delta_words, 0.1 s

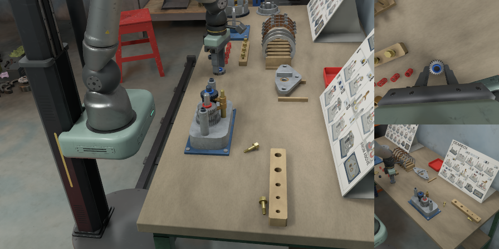R 54 614 1285, 0 100 0, -45 0 -89, 38. Camera 638, -5 55 84, 100 9 0

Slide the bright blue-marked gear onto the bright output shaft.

R down 2 tipaway 0
